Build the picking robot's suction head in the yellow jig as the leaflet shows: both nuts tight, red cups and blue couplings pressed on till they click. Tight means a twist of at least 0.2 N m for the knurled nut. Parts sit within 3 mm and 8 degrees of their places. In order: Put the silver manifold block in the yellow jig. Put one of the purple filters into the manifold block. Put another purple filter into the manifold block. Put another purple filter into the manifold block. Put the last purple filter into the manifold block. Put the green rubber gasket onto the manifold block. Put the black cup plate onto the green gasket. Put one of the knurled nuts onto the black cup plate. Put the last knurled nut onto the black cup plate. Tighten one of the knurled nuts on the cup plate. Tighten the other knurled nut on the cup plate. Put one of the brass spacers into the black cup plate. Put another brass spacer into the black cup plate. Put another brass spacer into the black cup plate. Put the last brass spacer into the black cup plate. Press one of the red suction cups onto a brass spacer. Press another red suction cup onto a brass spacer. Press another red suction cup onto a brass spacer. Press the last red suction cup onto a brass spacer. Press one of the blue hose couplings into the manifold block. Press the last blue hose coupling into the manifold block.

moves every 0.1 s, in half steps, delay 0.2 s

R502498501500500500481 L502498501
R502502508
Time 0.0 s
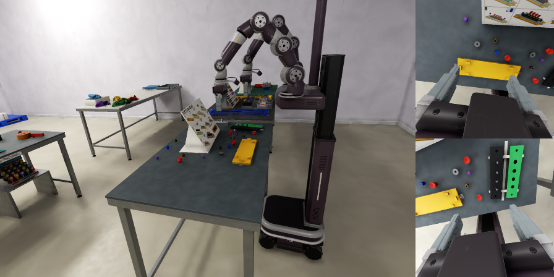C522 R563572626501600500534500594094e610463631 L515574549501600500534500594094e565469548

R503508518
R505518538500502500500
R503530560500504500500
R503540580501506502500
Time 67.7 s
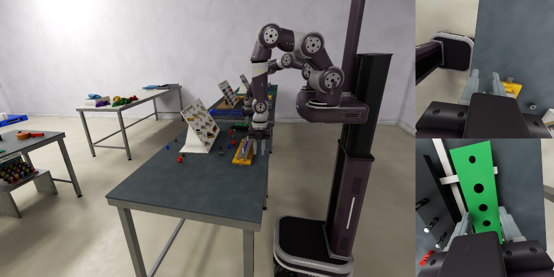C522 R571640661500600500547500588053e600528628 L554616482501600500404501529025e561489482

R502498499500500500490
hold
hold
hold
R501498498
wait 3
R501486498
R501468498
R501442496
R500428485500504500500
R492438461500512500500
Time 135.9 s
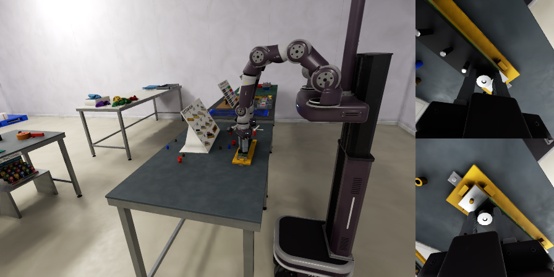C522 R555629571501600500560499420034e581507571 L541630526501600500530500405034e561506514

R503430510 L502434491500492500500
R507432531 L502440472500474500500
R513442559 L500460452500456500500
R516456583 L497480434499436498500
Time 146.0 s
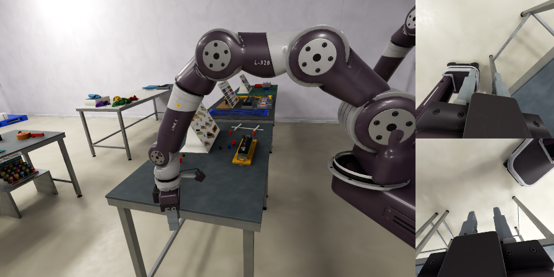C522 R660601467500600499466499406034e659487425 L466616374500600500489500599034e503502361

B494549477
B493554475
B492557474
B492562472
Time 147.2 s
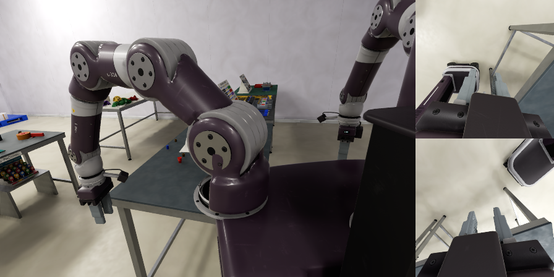C522 R616601430500600499445499417034e604487389 L405616386500600500513500599034e437502366

B491572467
B491570468
B491569469
B491567470
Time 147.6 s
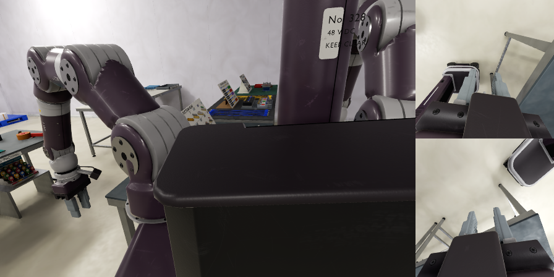C522 R595601418500600499437499423034e580487378 L382616395500600500523500597034e412502372

B491565471
B492561473
B493558474
B493553476
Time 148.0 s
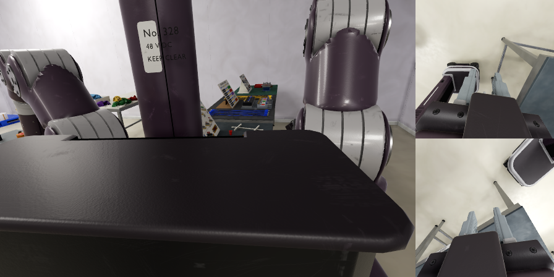C522 R576601409500600499430499428034e558487371 L361616405500600500531500595034e389502379

B493549477
B494545479
B495540482
B495534485
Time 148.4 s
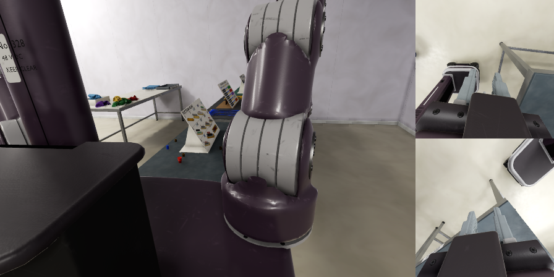C522 R561601403500600499425499433034e541487367 L346616415500600500538500592034e373502386

B496528487
B496523489
B497517492
L503496497 B498511495
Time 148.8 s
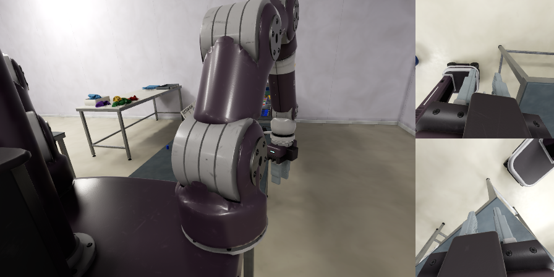C522 R550601400500600499423499437034e530487365 L337616421500600500542500591034e363502391

B500506498
B500504499
B499506497
B498512494
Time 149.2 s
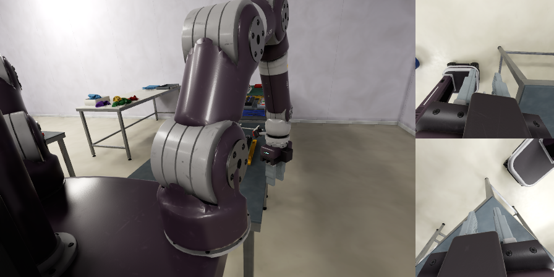C522 R547601399500600499422499438034e527487365 L334616423500600500543500590034e361501392

B497519491
B496525489
B495531486
B495536483
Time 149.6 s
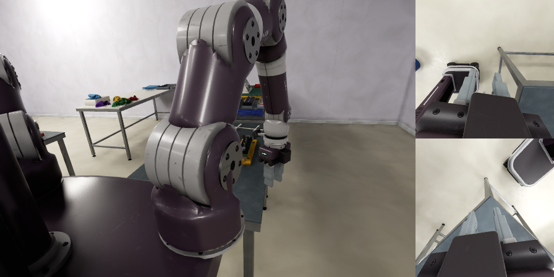C522 R544601398499600499421499439034e521487363 L331615426500600500545500589034e355502395

B495541481
B494545479
B493550476
B493555474
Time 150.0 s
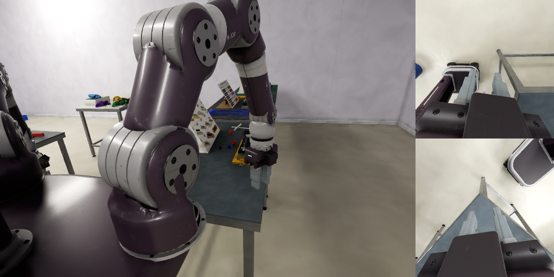C522 R532601396499600499418499443034e507487362 L321616434500600500549500587034e343502402

B492559473
B492562472
B492565470
B492567468
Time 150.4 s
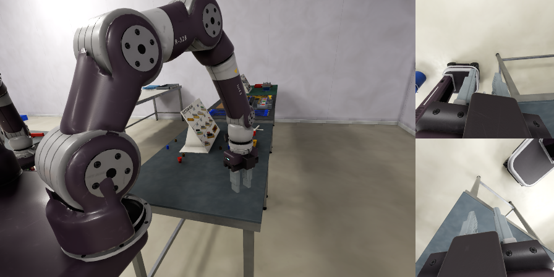C522 R514601392499600499413499450034e486487361 L307616447500600500556500583034e326502414

B491569467
B491572467
B491573466
B491574466
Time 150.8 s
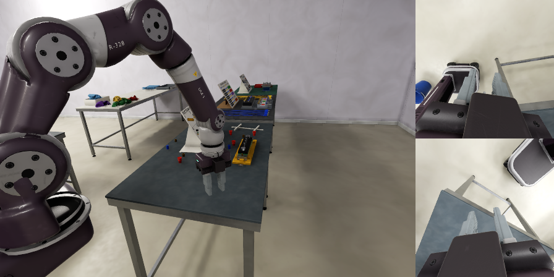C522 R493601391499600499409499458034e462487362 L291616465500600500564500577034e307502430

B491573466
B491572466
B491572466
B491571467
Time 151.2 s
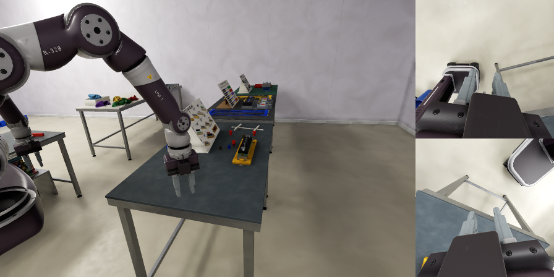C522 R469601391499600499405499468034e436487366 L276616485500600500571500570034e289502449

B491569468
B492566469
B492564470
B492562471
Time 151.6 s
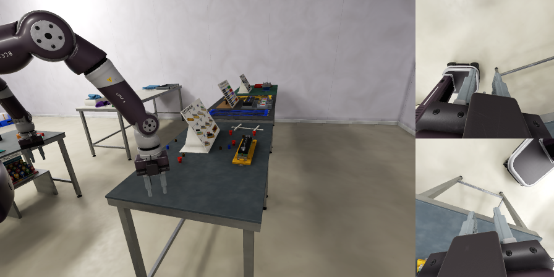C522 R447601394499600499403499477034e412487371 L264616506500600500577500563034e274502469

B492558473
B493552476
B494548478
B494544479
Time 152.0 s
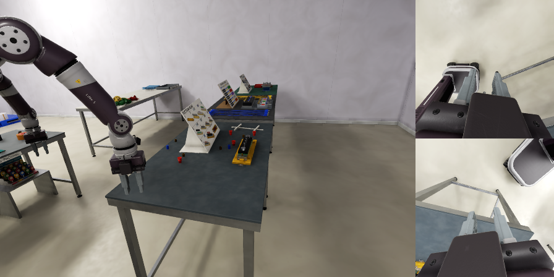C522 R429601398499600499401499485034e392487378 L255616525500600500582500557034e262502486

B494539482
B495534484
B496528487
B497523489
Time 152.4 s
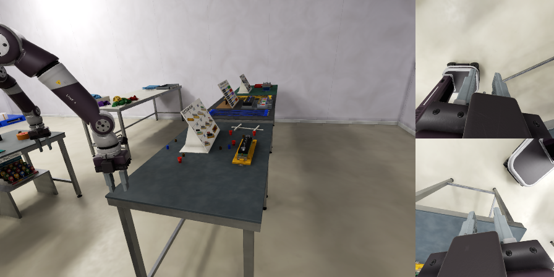C522 R416601401499600500400499491034e379487383 L250616538500600500586500552034e255501498

B498516492
B499510495
B499505498
B501504496
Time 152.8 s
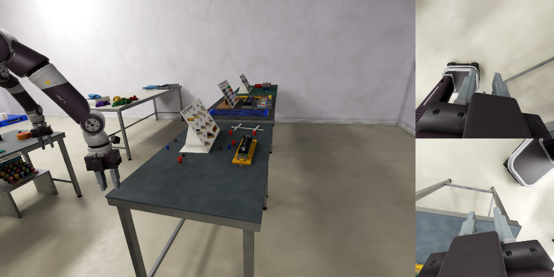C522 R410601403499600500400499494034e373487386 L248616545500600500587500549034e253501504

B504508488
B507515477
B509522466
B512529457
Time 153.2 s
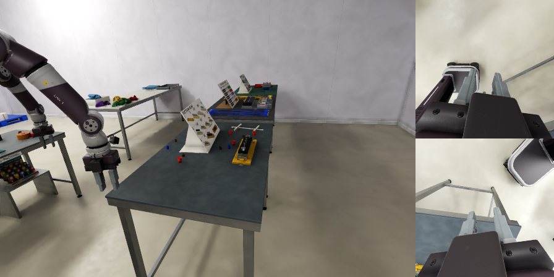C522 R409601402499600500400499496034e372487387 L251615547500600500588500547034e255502509

B515534449
B519540441
B521544434
B522547428
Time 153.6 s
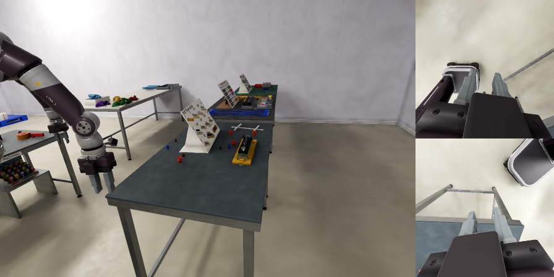C522 R406601398499600500400499510034e367487388 L269616564500600500594500535034e270502526

B524550422
B526552420
B527554418
B526554417
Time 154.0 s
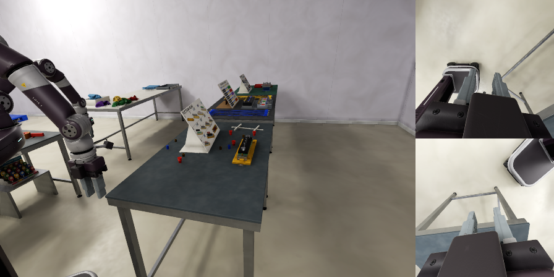C522 R401601393499600500405499531034e360487391 L302616584500600500599500514034e295502547

B526553418
B526552420
B525551423
B523548427
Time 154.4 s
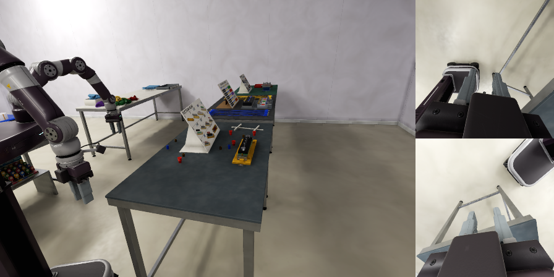C522 R393601388499600500415499553034e353487396 L344616597500600500599500490034e328502563

B520544433
B518539440
B516535447
L497496497500500500500 B513529456
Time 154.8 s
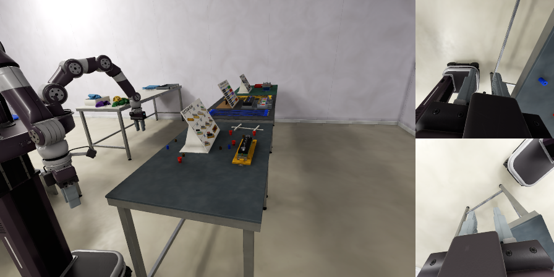C522 R387601386499600500428499569034e349487401 L382616600500600500595500469034e357501570

B510523466
B507516476
L495496497 B504510486
hold
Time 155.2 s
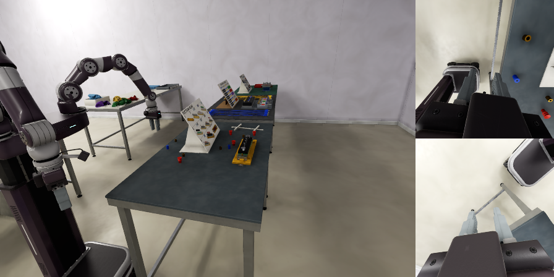C522 R382601385499600500437499578034e347487404 L404616598499600500591500458034e374502571

hold
hold
hold
hold
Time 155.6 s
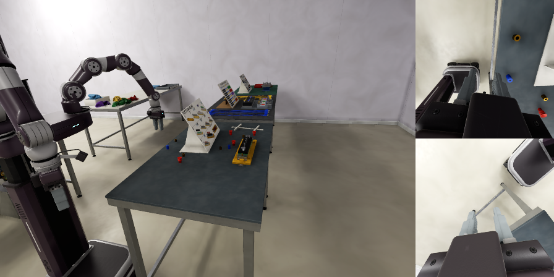C522 R381601384499600501438499579034e347487405 L406616598500600500590500456034e375502571

hold
hold
hold
L504502501500494500500
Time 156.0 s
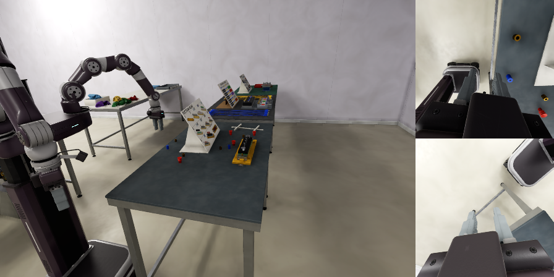C522 R382601385499600500438499579034e347487405 L406616598500600500590500456034e375502571

L518508505500486500500
L537520512500474500500
L554530520500460500500
L570540525501448498500
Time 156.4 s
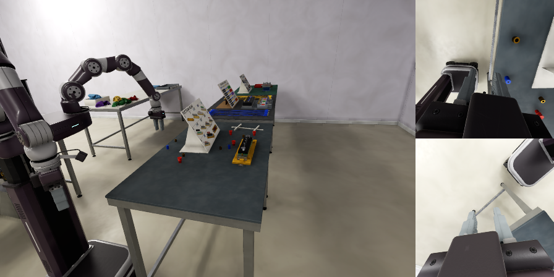C522 R381601384499600501438499579034e347487405 L409617599499600500593500463034e377506572

L579544529501442498500
L572544525501446498500
L556542521501452498500
L533534511501464498500
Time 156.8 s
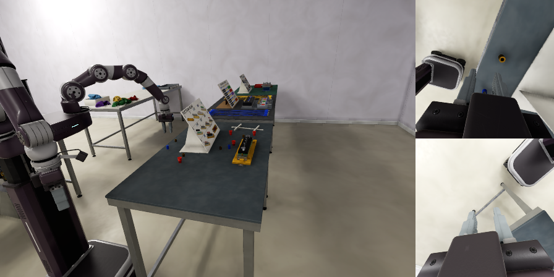C522 R382601385499600500438499579034e347487405 L424626604499600499600501500034e384524573

L511526503501478498500
L502512499501490498500
hold
hold
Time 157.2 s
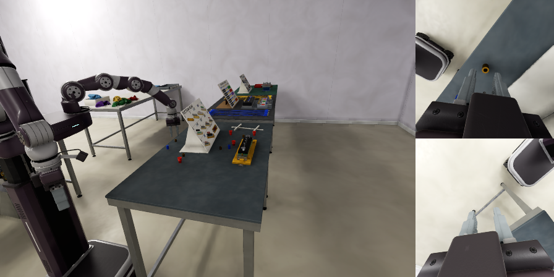C522 R382601385499600500438499579034e347487405 L430633607499600500598501522034e385535573

hold
hold
L498506501
L498514501
L498526499
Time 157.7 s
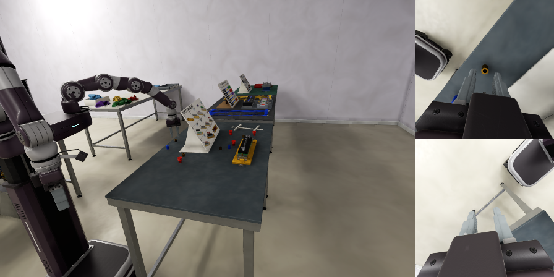C522 R382601384499600500438499579034e347487405 L430634607500600500597500523034e385535573

L498536499
L498532501
L498520501
L498508499
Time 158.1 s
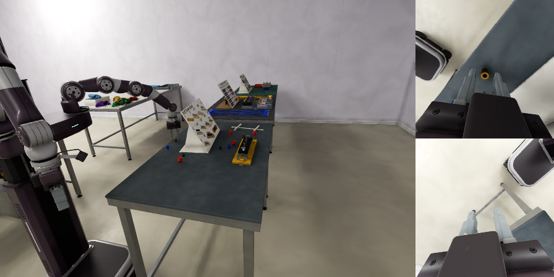C522 R382601385499600501438499579034e347487405 L430640607499600500597501523034e385543573

hold
hold
hold
L498498499499500498466
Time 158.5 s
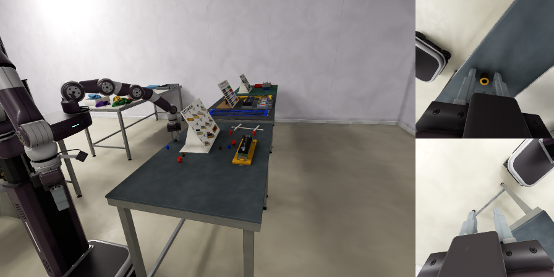C522 R382601384499600501438499579034e347487405 L430642607500600500597500523034e385545573

hold
hold
hold
hold
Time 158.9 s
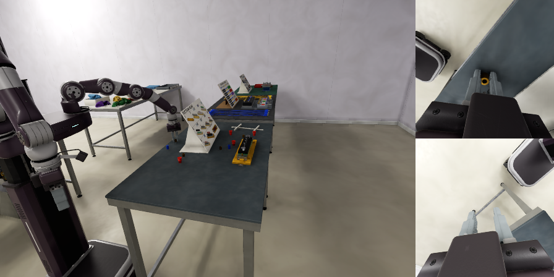C522 R382601385499600500438499579034e347487405 L430643607500600499597500523015e385544573

hold
L498484499
L498468499
L497442497
L495424491
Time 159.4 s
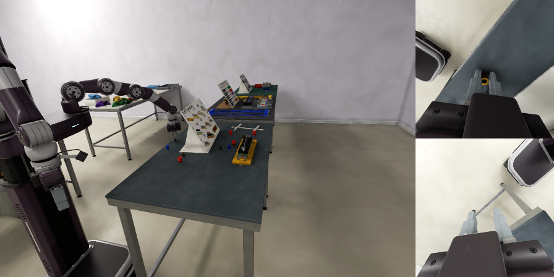C522 R382601385499600500438499579034e347487405 L430641607501600500597499523015e385541573

L493426469501504502500
L487442443501506502500
L483464415499508502500
L480478397498508501500
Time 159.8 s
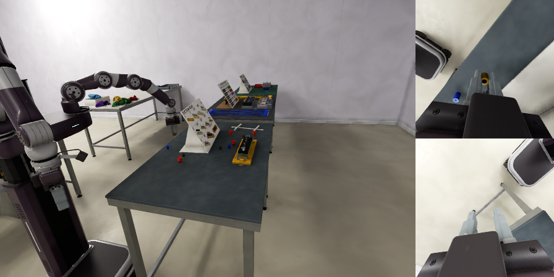C522 R382601385499600500438499579034e347487405 L430627603501600501598499521015e386523570

L476484390498510501500
L475486388498510501500
L477486386498510501500
L477486388498510501500
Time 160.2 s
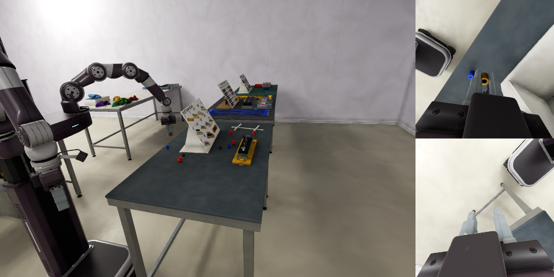C522 R382601384499600501438499579034e347487405 L426623582501600501599499514015e387510559

L477486388498510501500
L478486390499510502500
L477486388499512502500
L475486388498510501500
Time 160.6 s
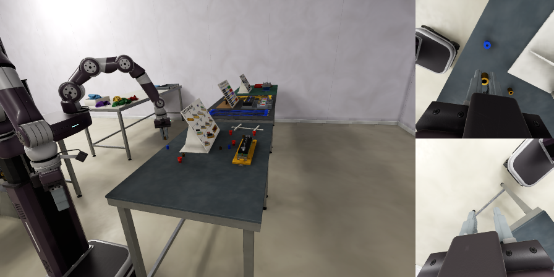C522 R382601384499600501438499579034e347487405 L421620559501600501600499507015e387502546

L478486396498510501500
L480488410498508501500
L485492434498506501500
L489496457498504501500
